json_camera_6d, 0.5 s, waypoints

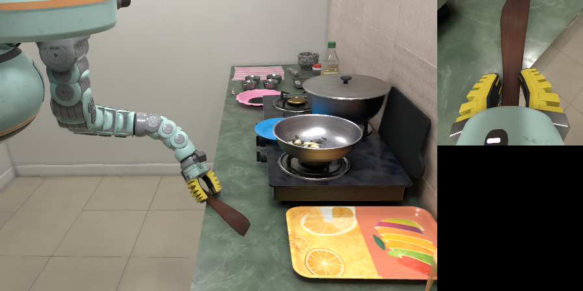R -30 147 1219, 50 86 -11, -72 34 -61, 30. Camera 670, -5 -90 -43
{"arm": {"position": [-0.030, 0.147, 1.219], "rotation": [0.487, -0.386, -0.784, -0.716, 0.338, -0.611], "gripper": 0.030}}

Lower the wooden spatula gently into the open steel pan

{"arm": {"position": [-0.037, 0.184, 1.148], "rotation": [0.544, -0.416, -0.729, -0.629, 0.372, -0.682], "gripper": 0.027}}
